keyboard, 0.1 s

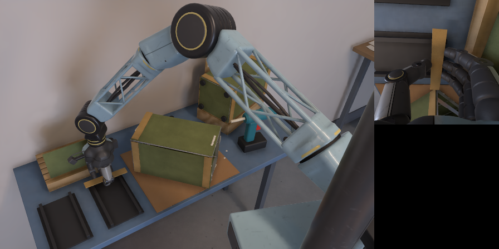R -273 941 795, 0 100 1, -51 -1 86, 22, tips 0 -23 175, 30 23 177, 0 23 178, -30 22 178. Base. Camera 986, 2 65 76, 100 -3 0

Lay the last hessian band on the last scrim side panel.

> d1 r14 s3 i5 q2 j2 x15
